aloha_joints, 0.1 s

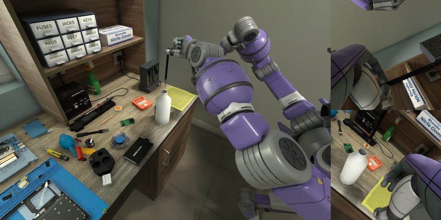R joints 157 65 -73 101 -97 101 -139, 533 -323 1017, 0 -1 -100, 99 -14 0, 41, tips 15 19 125, 24 75 125, 6 75 125, -10 40 66. L joints 154 -7 -82 49 93 -28 -69, 697 -250 1129, 93 -29 -21, 29 96 -3, 0, tips 18 -37 106, 19 -54 108, 6 -45 63, -10 -38 58. Torso joints 187. Camera 561 341 1337, 16 -75 -65, -97 -25 6
[2.696, -0.120, -1.426, 0.861, 1.625, -0.493, -1.210, 0.00, 0.018, -0.037, 0.106, 0.019, -0.054, 0.108, 0.006, -0.045, 0.063, -0.010, -0.038, 0.058, 2.739, 1.131, -1.272, 1.764, -1.695, 1.767, -2.429, 0.43, 0.015, 0.019, 0.125, 0.024, 0.075, 0.125, 0.006, 0.075, 0.125, -0.010, 0.040, 0.066, 0.187]

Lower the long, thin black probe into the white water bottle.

[2.679, -0.105, -1.446, 0.896, 1.593, -0.470, -1.176, 0.00, 0.019, -0.047, 0.101, 0.021, -0.044, 0.101, 0.006, -0.045, 0.063, -0.010, -0.038, 0.058, 2.739, 1.131, -1.272, 1.763, -1.695, 1.767, -2.429, 0.43, 0.015, 0.019, 0.125, 0.024, 0.075, 0.125, 0.006, 0.075, 0.125, -0.010, 0.040, 0.065, 0.187]
